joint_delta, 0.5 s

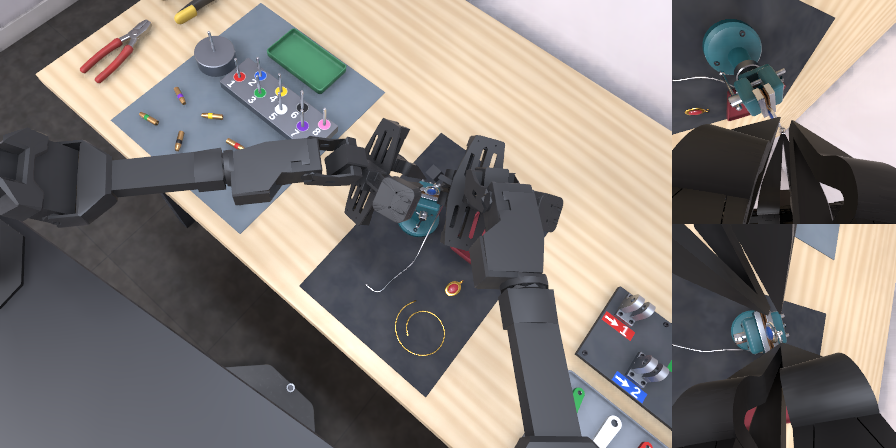R joints 32 35 61 4 54 100, 577 -128 137, 39 31 -87, 84 27 47, 0. L joints 48 55 37 -3 32 -49, 563 -85 137, 57 -60 -56, 74 10 66, 10. Camera 209 -135 771, 33 17 -93, 55 -84 4

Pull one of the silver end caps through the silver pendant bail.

hold
